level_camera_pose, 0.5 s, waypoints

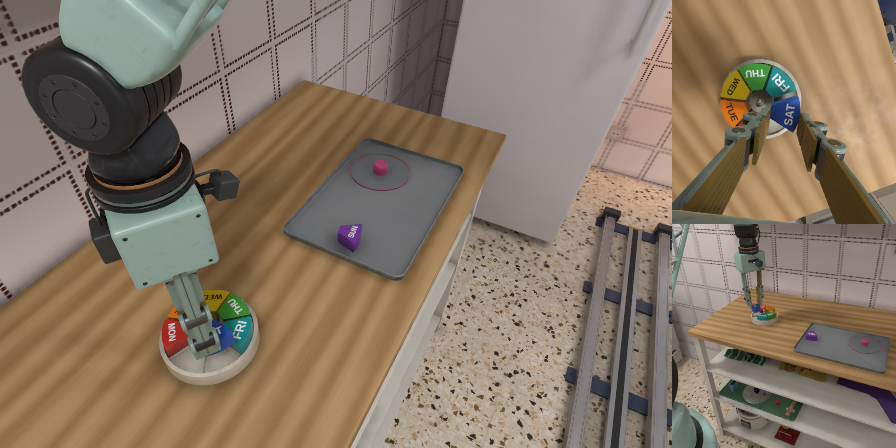R -173 501 329, 0 100 1, 47 0 -88, 40. Camera 611, 1 69 72, 100 -1 0
R457625332500600501547500412040

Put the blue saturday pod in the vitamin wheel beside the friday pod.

R457628333500600500547500412031
